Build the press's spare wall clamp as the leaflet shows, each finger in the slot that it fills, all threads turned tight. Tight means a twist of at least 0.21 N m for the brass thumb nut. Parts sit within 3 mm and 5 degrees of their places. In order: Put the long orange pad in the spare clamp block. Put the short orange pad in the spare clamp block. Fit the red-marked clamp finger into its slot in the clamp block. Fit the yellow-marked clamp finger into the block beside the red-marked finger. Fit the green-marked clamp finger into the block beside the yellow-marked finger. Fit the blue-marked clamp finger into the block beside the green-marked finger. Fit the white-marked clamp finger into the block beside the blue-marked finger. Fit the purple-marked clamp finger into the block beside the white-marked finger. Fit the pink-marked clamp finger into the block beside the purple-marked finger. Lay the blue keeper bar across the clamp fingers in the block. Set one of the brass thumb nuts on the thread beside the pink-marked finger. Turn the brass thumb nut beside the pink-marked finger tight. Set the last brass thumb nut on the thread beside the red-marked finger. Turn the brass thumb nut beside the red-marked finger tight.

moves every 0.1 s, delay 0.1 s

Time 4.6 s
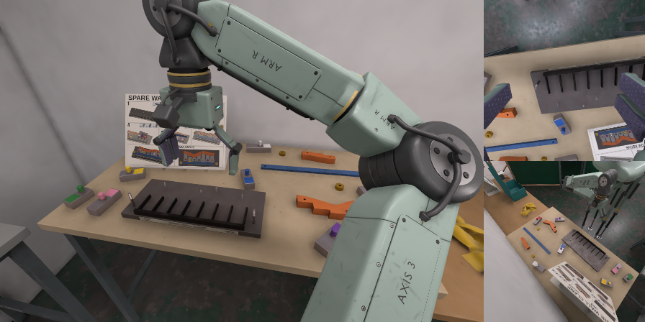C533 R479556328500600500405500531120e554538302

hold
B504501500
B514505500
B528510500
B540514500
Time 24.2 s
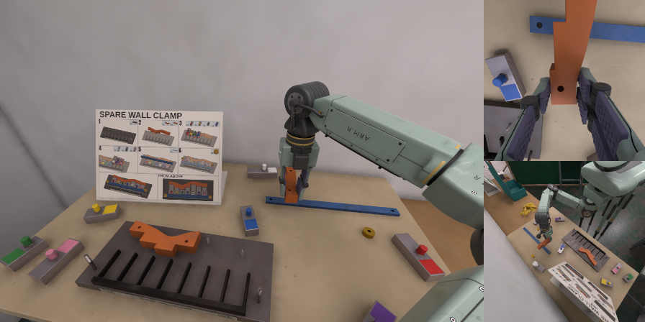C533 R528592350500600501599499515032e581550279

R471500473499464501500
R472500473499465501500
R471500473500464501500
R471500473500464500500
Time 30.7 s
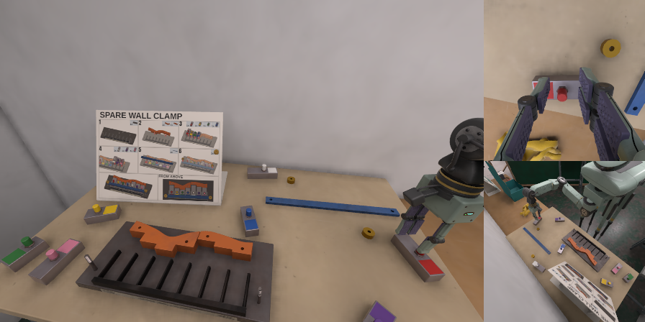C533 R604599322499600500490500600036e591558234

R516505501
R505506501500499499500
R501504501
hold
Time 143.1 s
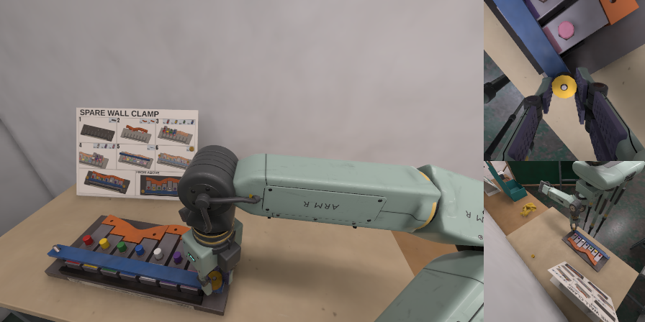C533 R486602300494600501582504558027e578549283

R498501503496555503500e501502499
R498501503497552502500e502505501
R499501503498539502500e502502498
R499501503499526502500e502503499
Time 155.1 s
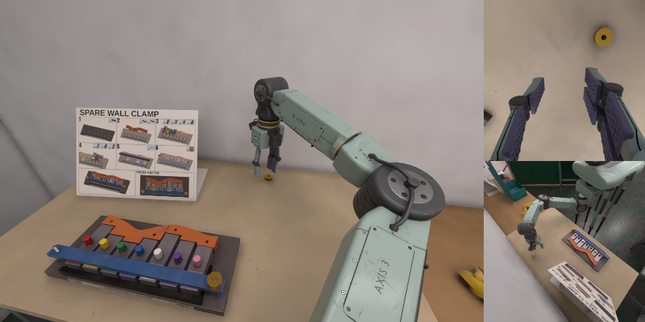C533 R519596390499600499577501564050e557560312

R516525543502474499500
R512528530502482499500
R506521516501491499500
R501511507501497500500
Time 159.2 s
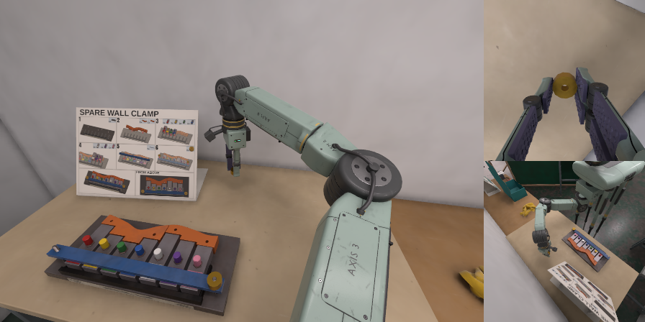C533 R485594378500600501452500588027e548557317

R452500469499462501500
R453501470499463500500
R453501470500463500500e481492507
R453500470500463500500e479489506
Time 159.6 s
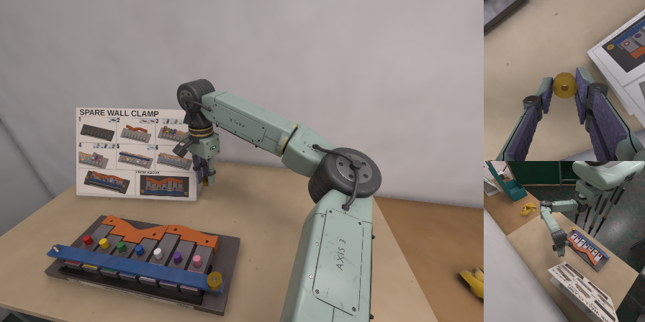C533 R465595364501600501413500549027e541556320

R453499469499463500500e475495509
R452500469499462501500
R453500470500463501500
R453500470500463500500
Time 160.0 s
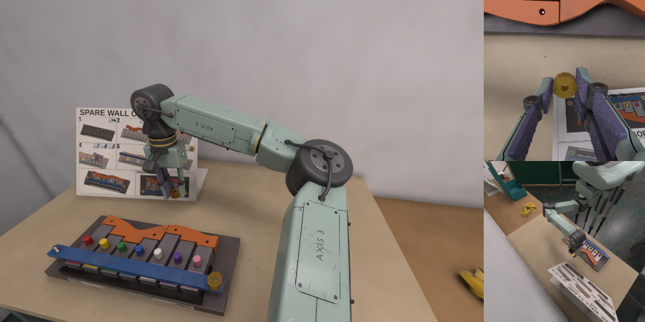C533 R447595352500600500400500502027e530556324

R452500469500463500500
R452500469500463500500
R453500469500462500500
R453500470499463501500
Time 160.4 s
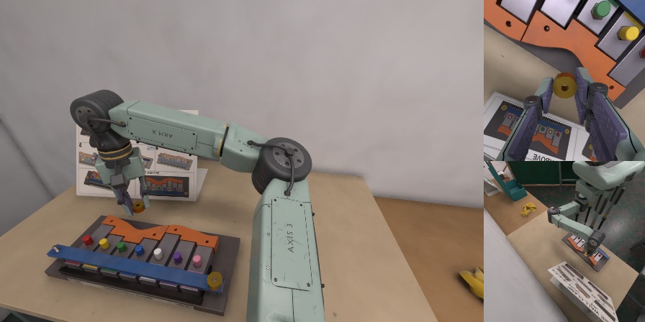C533 R426594339501600501414501448027e513557328

R452500470499462501500
R453500470500463500500
R455500470501464500500
R455500470500464501500
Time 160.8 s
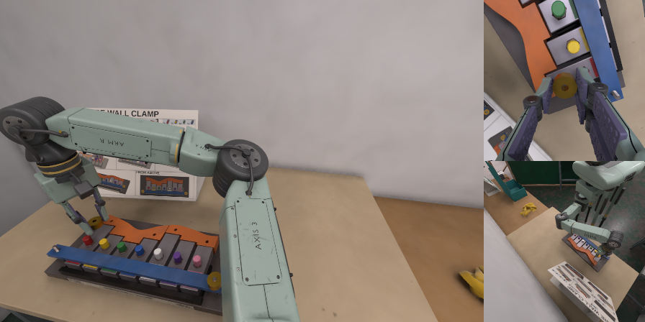C533 R404595324501600500462500408027e492558328

R463500476500470501500
R473501483500479501500
R485504490500488501500
R494506496500495500500
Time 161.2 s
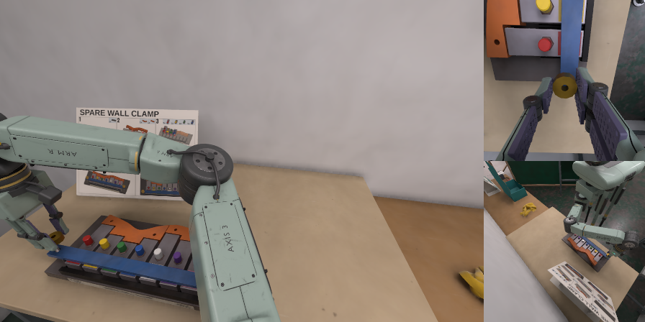C533 R394596317500600500488500401027e480560326

R499504500
hold
R500500500
R500500500
hold
R500500500500500501500
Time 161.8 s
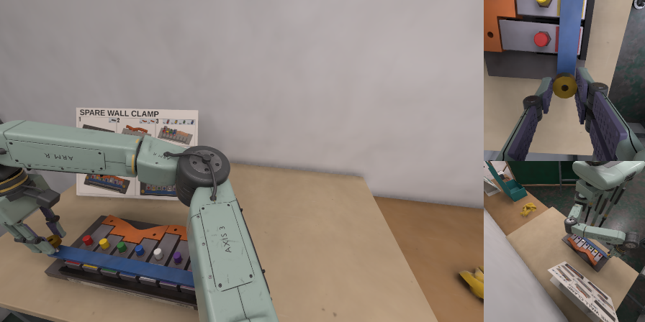C533 R393597317500600500489500401027e480560326

R500501499
R500503499
R500504499
R500504500
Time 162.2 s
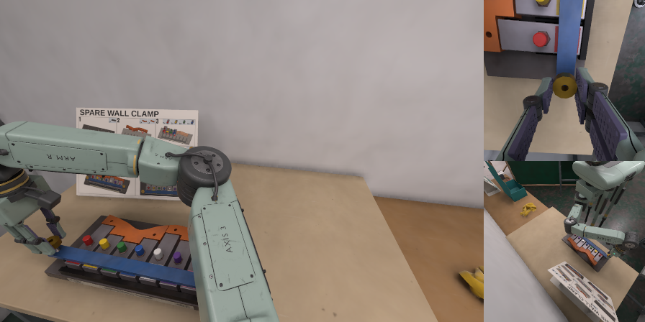C533 R393598317499600500489500401027e480561326

R500504500
R500505500
R500505500
R500505500
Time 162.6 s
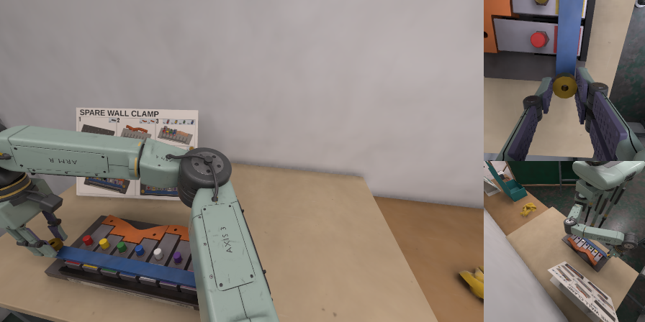C533 R393600317499600500489500401027e480562326

R500504500
hold
R500502500
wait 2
R500502500500522500500
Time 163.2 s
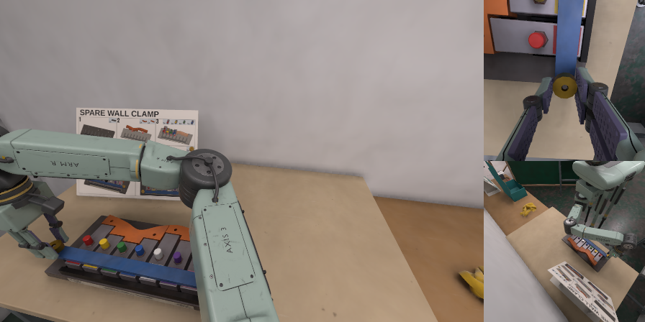C533 R393601317499600500489500401027e480562326

R500502500500545500500
R500502500500554500500
R500502501500554500500
R500502501500554500500
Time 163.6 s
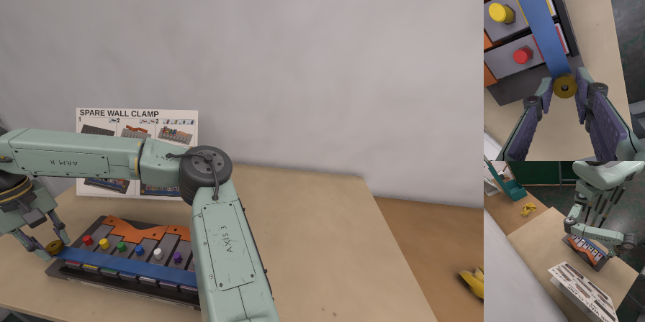C533 R393601317500600500433500426027e481559326

R500502501500554500500
R500502501500555501500
R499502501500555501500
R499502501500555500500
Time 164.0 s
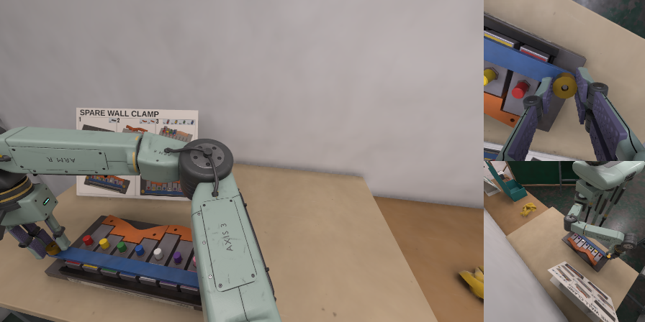C533 R393601317500600500400500497027e482554325

R499502501500555501500
R500502501500556501500
R500502501500555500500
R500502501500555500500e500500500
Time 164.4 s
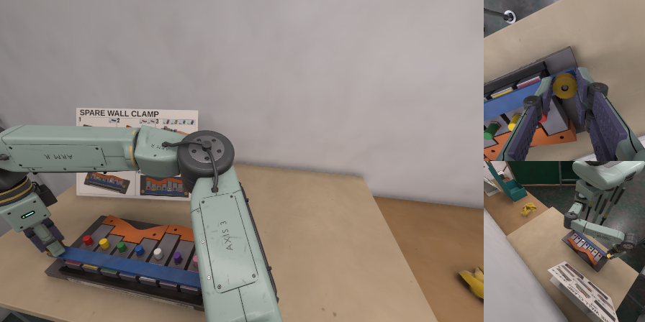C533 R393601317500600500430500571027e483549323

R500502501500554501500
R500502502500555500500e500503501
R500502502500555500500e499505502
R500502502500555500500
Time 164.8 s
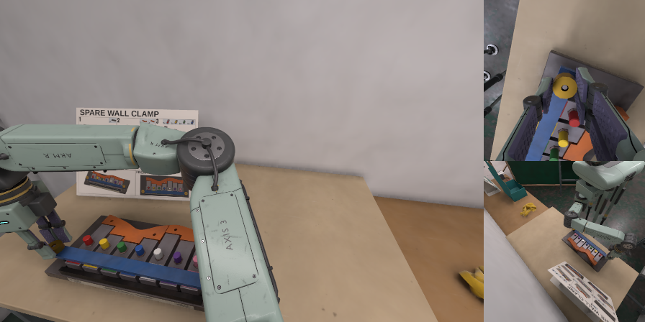C533 R393601317500600500502500600027e483551323

R500502501500555500500e501498499
R500502502500556500500e500502501
R500501501500556500500
R500502501500554500500e501502501
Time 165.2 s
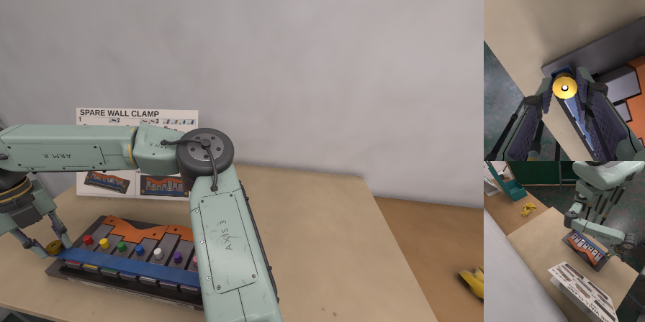C533 R393601317500600500575500566027e483549323

R501502501500554501500
R501502501500555501500e501499500
R501502501500556500500e500505502
R500502501499554500500
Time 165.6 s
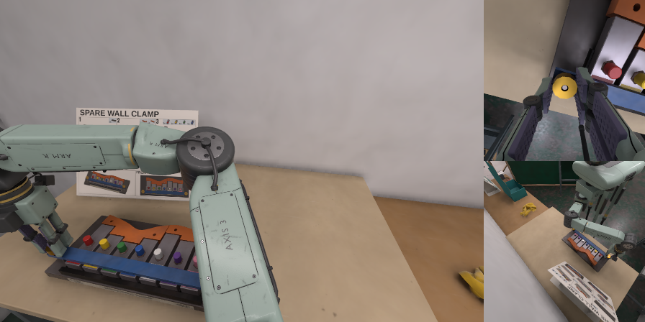C533 R393601317499600501598501482027e483550323

R500502501499555500500
R500501501500554500500e501500500
R501502501500548500512e500505502
R500502500500509500500
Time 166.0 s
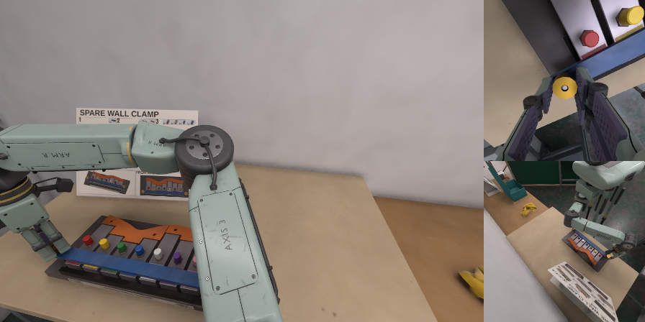C533 R393601317500600500564500423027e483550323

R500502500500469500500
R500500499500449500500
R500500500501446500500
R500500500501447500500
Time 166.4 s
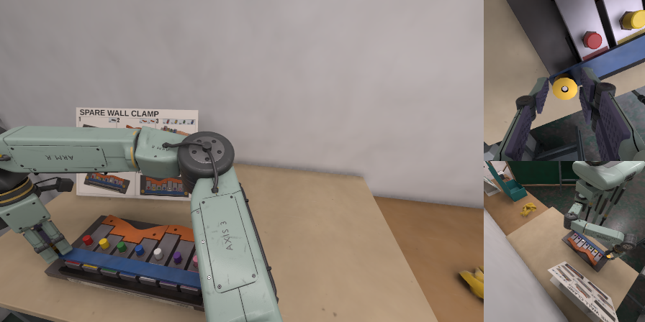C533 R393601317500600500590501457040e483553324

R500500500500446500500
R500500500500445499500e497514504
R500500500501446499500
R500500500500447500500
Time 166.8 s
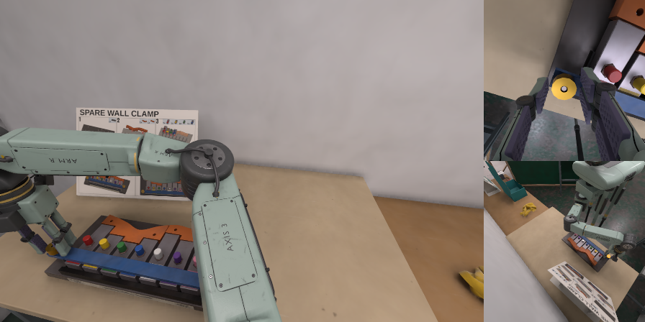C533 R393602317500600500593500537040e481559326

R500500500500446500500
R500500500500445500500e500497499
R500500500501445500500
R500500500501446500500
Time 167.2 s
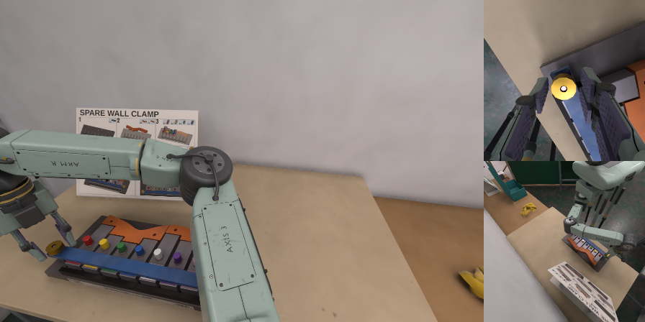C533 R393601317499600500537500593040e482559326

R500500500500446499500
R500500500500446499500e500496499
R500500500500446500500
R500500500500446500500
